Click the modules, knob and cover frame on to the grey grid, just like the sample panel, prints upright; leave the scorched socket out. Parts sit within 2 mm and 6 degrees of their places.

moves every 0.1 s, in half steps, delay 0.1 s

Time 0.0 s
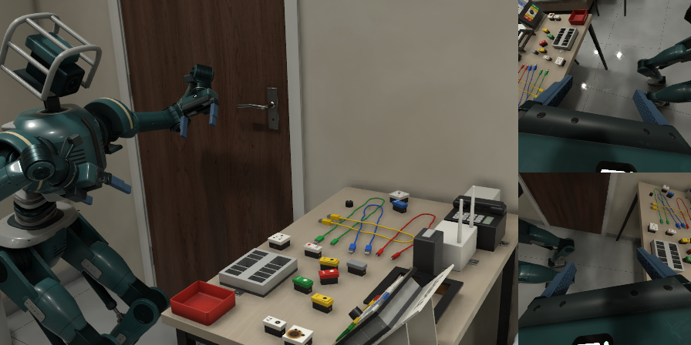C519 R407618576546561565589469467110e316619534 L449609688494568427417538542110e420619777

hold
R500496500 L500496500
R500488500e500488500 L500488500e500488500
R500476500e500476500 L500476500e498474501
R500464500e500464500 L500464500e498462501
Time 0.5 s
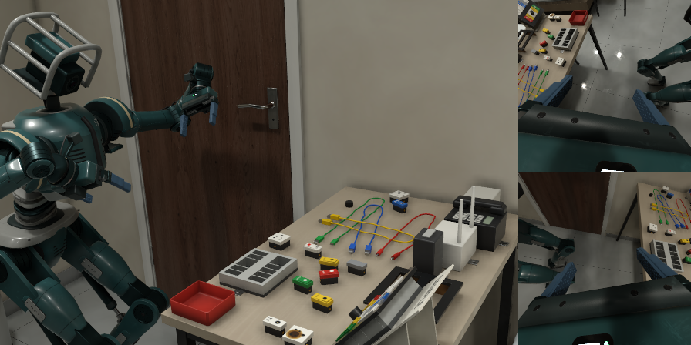C519 R407616576545561565589469467110e316616534 L449606688494568427417538542110e421616777

R500454500e500452500 L500454500e505460496
R500446500e499444498 L500446500e506456495
R500450500e499450498 L500450500e503456498
R500456500e500456500 L500456500e502458499
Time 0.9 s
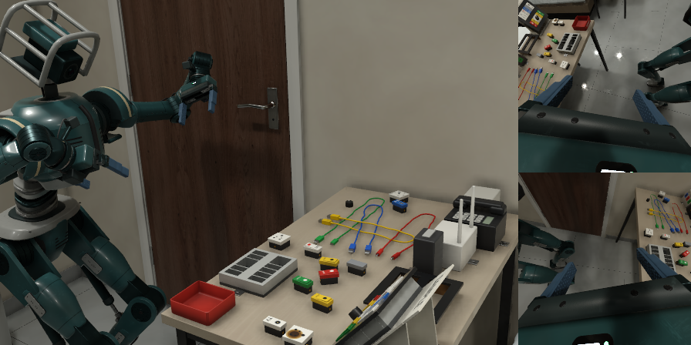C519 R407605576545561565589469467110e316606533 L449596688494568427417538542110e422608776

R500458500e500458500 L500458500e500458500
R500458500e500458500 L500458500e500458500
R500460500e500460500 L500460500e498458501
R500458500e500460500 L500460500e500458500
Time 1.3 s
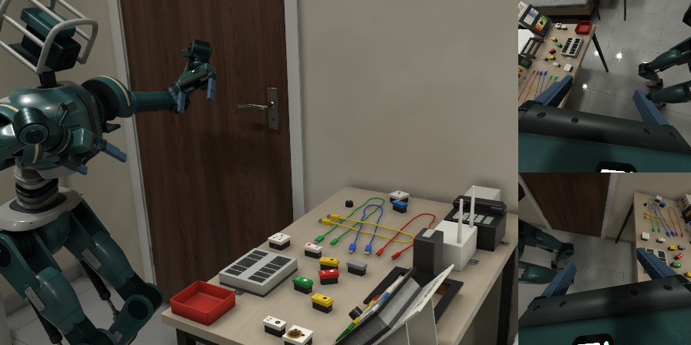C519 R407597576545561565589469467110e316597533 L449587688494568427417538542110e422599776

R500460500e500462500 L500462500e498460501
R500460500e500460500 L500460500e500460500
R500460500e500460500 L500460500e500460500
R500460500e500460500 L500460500e500460500
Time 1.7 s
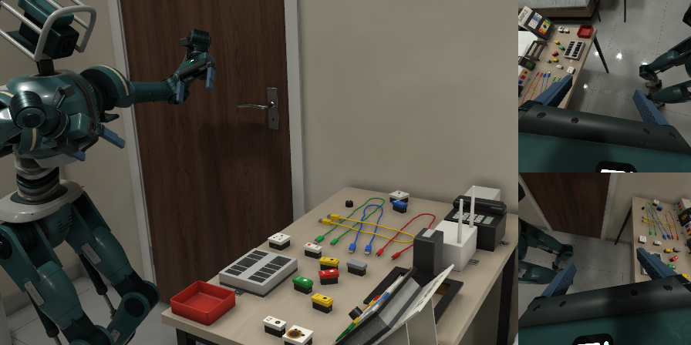C519 R407588576545561565589469467110e316588533 L449578688494568427417538542110e422590776

R500462500e500460500 L500460500e500460500
R500462500e500462500 L500460500e500460500
R500462500e500462500 L500462500e498460501
R500464500e500464500 L500464500e498462501
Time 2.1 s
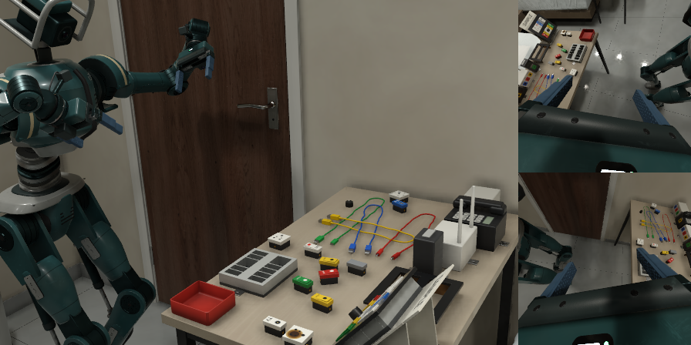C519 R407580576545561565589469467110e316580533 L449570688494568427417538542110e422582776

R500470500e501472502 L500470500e495464504
R500482500e501484502 L500482500e492470506
Re501494502
R500500500
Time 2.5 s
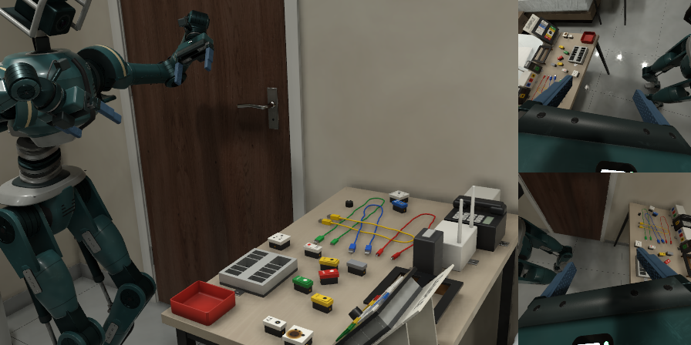C519 R407576576545561565589469467110e316577534 L449566688494568427417538542110e420576777

hold
hold
R509508513500504503500 L510508500502496503500
R519520526499508508500e501468494 L520520500505492506500
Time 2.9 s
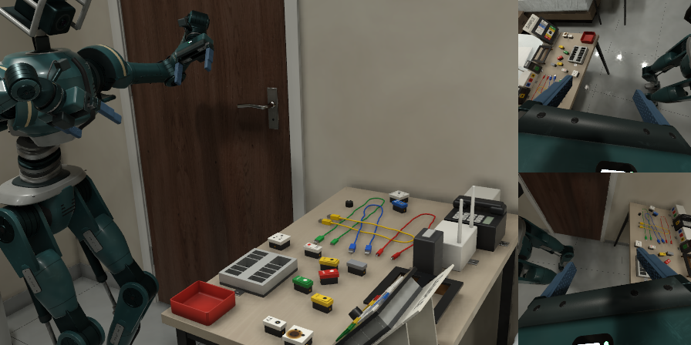C519 R408577577546561564589469466110e316575533 L449567688494568427417537541110e420576777

R525528534498512511500e518484494 L527528503506488508500
R527528537498512511500e541524495 L530530503506486508500
R528530541498512511500 L531532502506486508500
R532534546498514514493 L534536502507484510493
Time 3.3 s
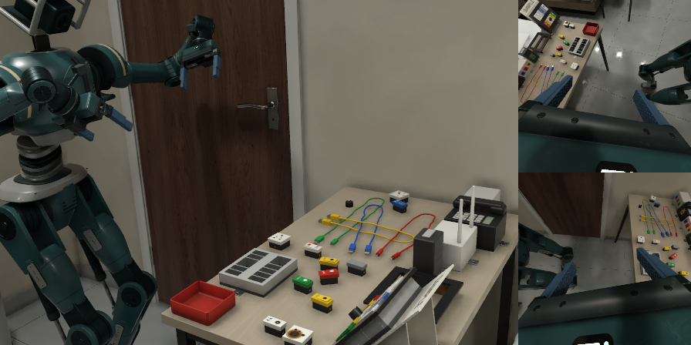C519 R413583584545566560588476459110e323577532 L455573688496571429411530535110e421577777

R541544559496518518500 L545546504509480513500
R552554574497522522462 L556556506510476517460
R558560579499526523500 L562562507510474520500
R555562579499526523466 L562564507510472520466
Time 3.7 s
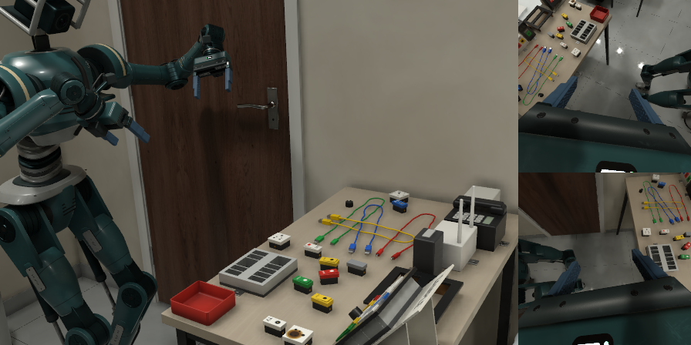C519 R424593599543573553584489447085e344588535 L466584689499575434404517521085e423580774

R548564572501524522500 L562566504510472520500
R542568561501520519500 L561570505507472520500
R527572537501512512500 L548574504505478516500
R512570516501506504500 L530574503503486510500
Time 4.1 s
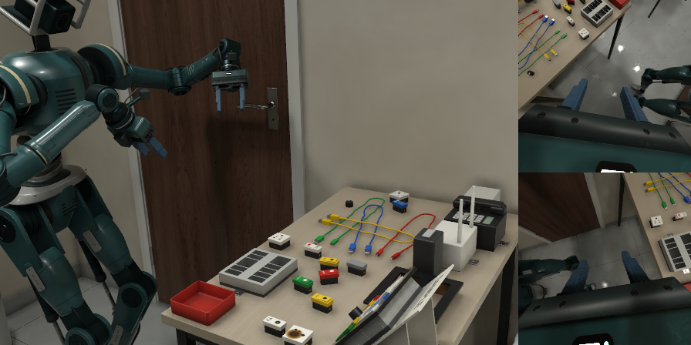C519 R433607611540579547577500436060e359596541 L479598690499578438400502503060e426585769

R501570502 L513570501502492503500
R500570500 L503570500
R500570500 L498572501
R500564500 L498574501500502500500
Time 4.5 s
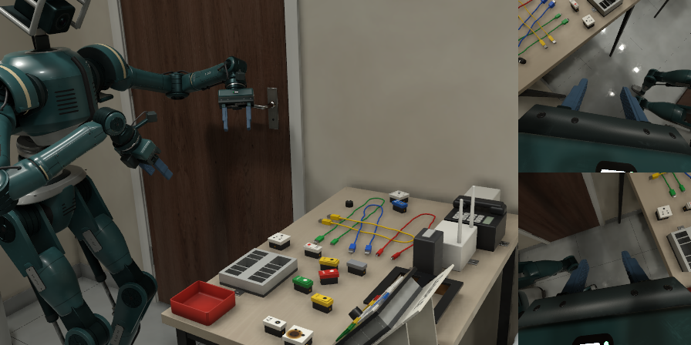C519 R433622612540579547576500435060e354602543 L480613690500579438400500500060e424589770

R499550498 L500572500
R499534498 L500568500
R500518500 L498556501
R500506500 L498542501
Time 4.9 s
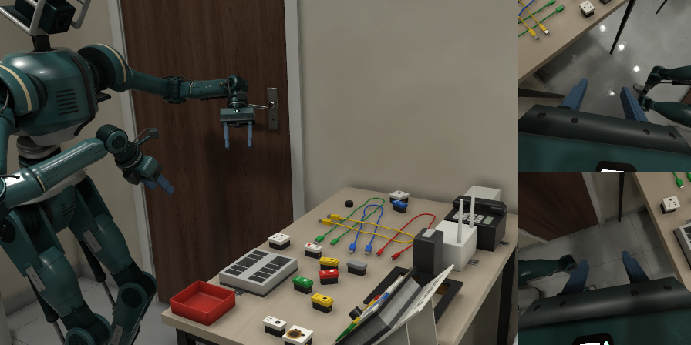C519 R433630612540579547576500435060e351604544 L480627690500579438400500501060e422593770

L500524500
hold
hold
L500500500
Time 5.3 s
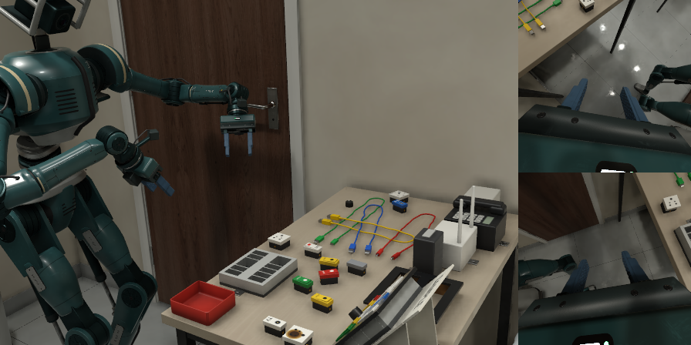C519 R433630612540579547576500435060e351604544 L480630690500579438400500501060e421594770

hold
hold
hold
B501500499
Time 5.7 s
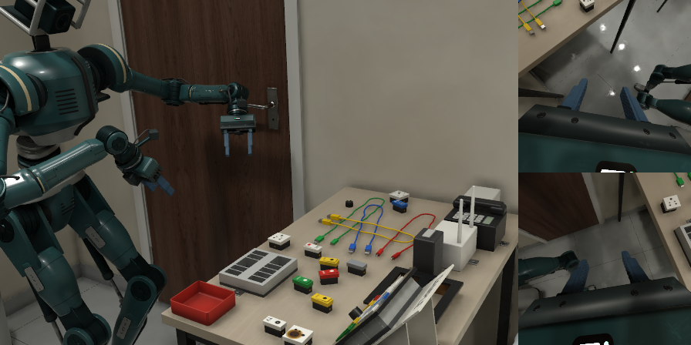C519 R433630612540579547576500435060e351604543 L480630690500579438400500501060e421594770

B506500496
B515501491
B525502484
B536502477
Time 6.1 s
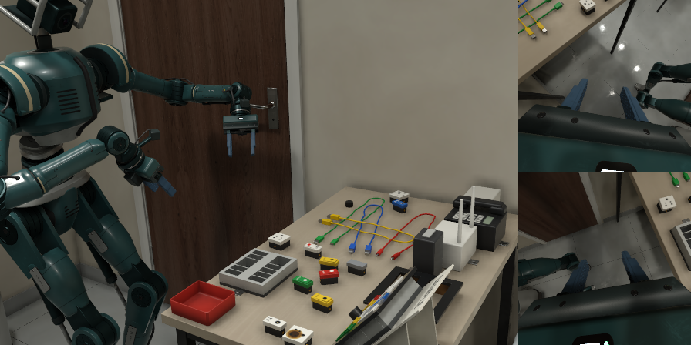C519 R436630608541579546575500433060e353604542 L486630685499579438400500503060e429593766

B545502472
B553502467
B559503462
B564503459
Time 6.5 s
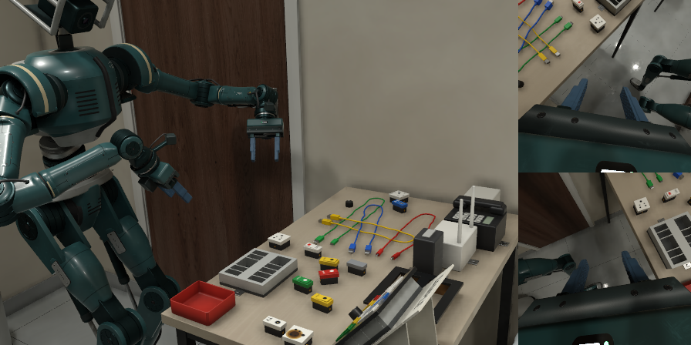C519 R451630593545579542568500427060e361604535 L507630665493579439401500512060e458594751

B568502456
B571502455
B572502454
B571502455
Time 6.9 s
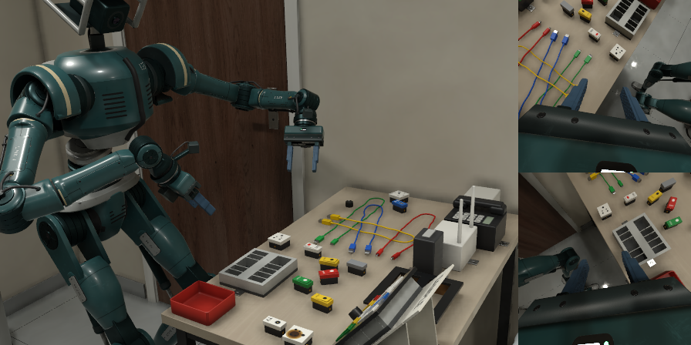C519 R468630570550579536558500419060e372604524 L533630634485579440403500525060e496594726

B568502457
B564502459
B559503462
B552503466
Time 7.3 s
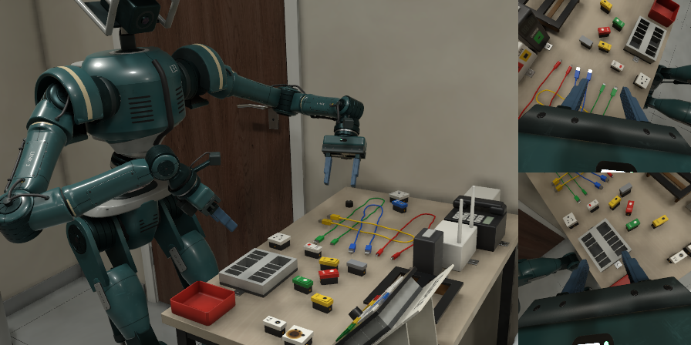C519 R481630546554579529548500412060e380604512 L553630602478579443407500536060e527594698

B544502472
B535501478
B525501484
B515501490
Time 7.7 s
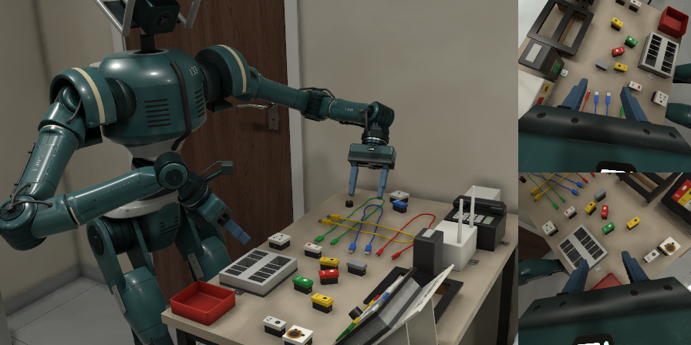C519 R487630532556579526542500409060e384604505 L563630583474579444410500543060e544594680

hold
hold
hold
hold
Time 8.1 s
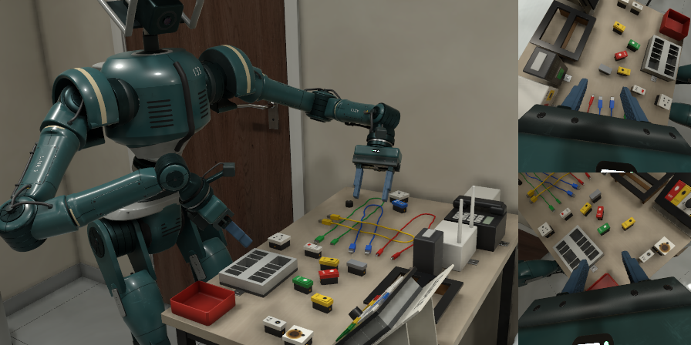C519 R487630531556579525541500409060e384604505 L564630582473579444410500543060e545594679

hold
hold
hold
hold
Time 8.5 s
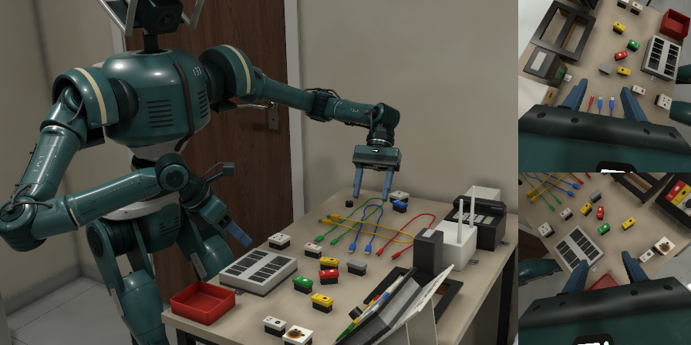C519 R487630531556579525541500409060e384604505 L564630581473579444410500543060e545594679

hold
hold
R512500509500496500500
R526500518500490500500
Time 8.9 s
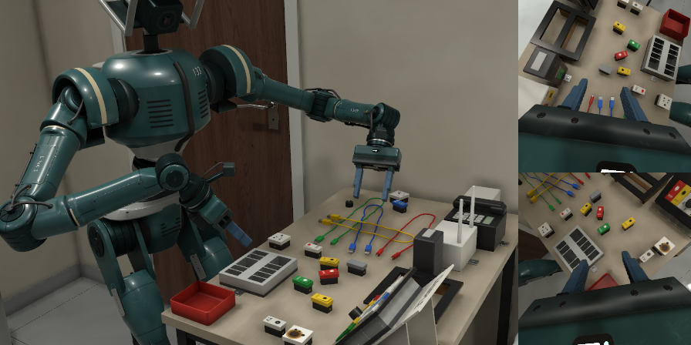C519 R488630532556579526542500409060e385605505 L564630581473579444410500543060e545594679

R549500536500482500500
R567500550500476500500
R579504561498472501500
R583510563498470501500
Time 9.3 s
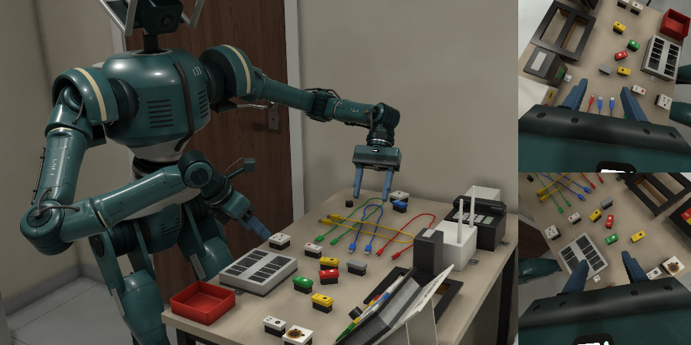C519 R501631541551579534556500417060e402608506 L564630581473579444410500543060e545594679

R585526564498470501500
R585540564500470500500
R583552563500470500500
R582556561500470500500
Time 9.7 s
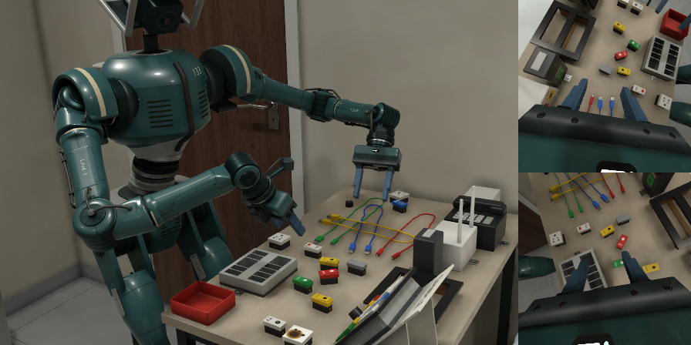C519 R519638555541580544573500432060e424610513 L564630581473579444410500543060e545593679

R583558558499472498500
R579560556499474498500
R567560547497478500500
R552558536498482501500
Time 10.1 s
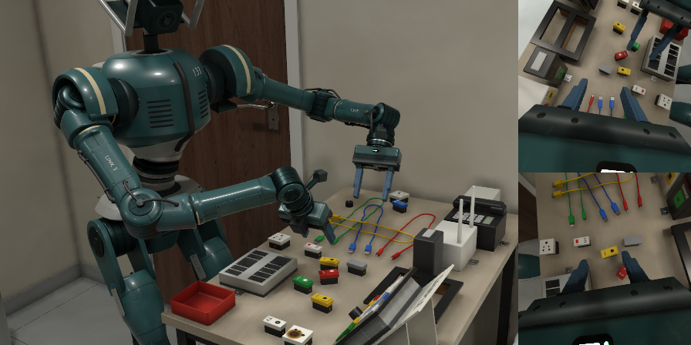C519 R534650566532580551585500447060e443609525 L564630581473579444410500543060e545593679

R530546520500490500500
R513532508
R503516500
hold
